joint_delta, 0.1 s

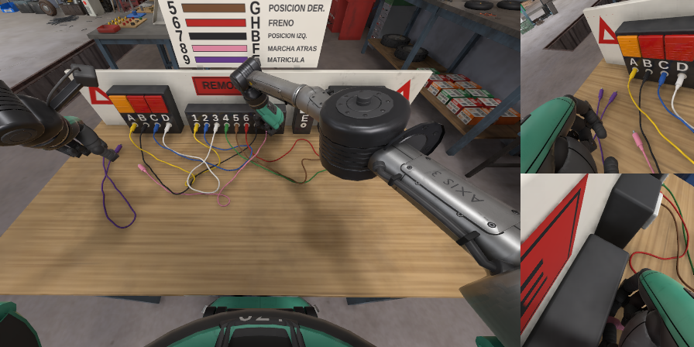R joints 91 -13 -103 22 -104 88 -45, 645 -20 32, 20 24 -95, -5 -96 -26, 0, tips 14 37 104, 18 57 108, 7 45 63, -11 43 55, -23 42 51. L joints 117 92 -111 136 -129 81 -79, 431 351 140, 19 -16 -97, -64 -77 0, 13, tips 17 -27 107, 17 -66 108, 6 -43 74, -9 -40 66, -22 -39 59. Torso joints 256. Base. Head 0 46. Camera 124 0 452, 62 0 -79, 0 -100 0

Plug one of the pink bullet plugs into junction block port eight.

R505525507549491507519500t500502499i500497499m500500500r501500500l500500500 L500499500498500499499500t500500500i500500500m500500500r500500500l500500500 B500500500
